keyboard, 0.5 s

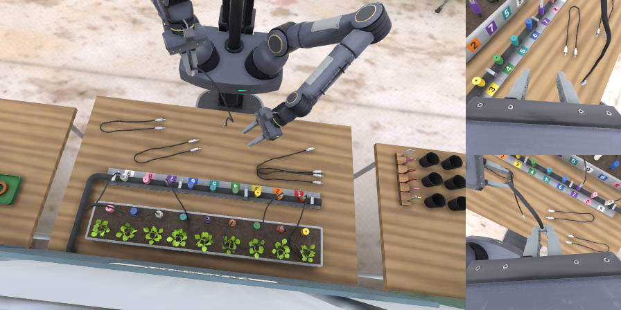R -91 710 538, 12 93 -35, -91 -4 -42, 10. L 103 947 424, -68 70 -24, -37 -4 93, 44. Base. Camera 1957, 4 94 35, 100 -5 0

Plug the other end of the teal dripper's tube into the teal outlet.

R> d13 r71 w2 i1 e5 l2 x10 L> a12 f1 w44 k4 e11 j5
